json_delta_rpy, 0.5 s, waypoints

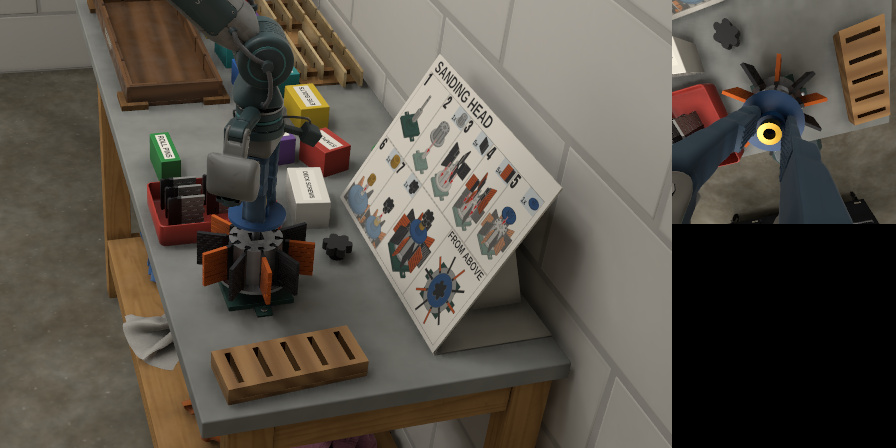R 644 -60 149, 0 0 -100, -54 -84 0, 31. Camera 291 -1296 993, 30 78 -55, 95 -31 8

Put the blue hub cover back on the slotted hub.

{"arm": {"position": {"x": 0.6, "y": -0.2, "z": -10.0}, "grip": 0.00}}
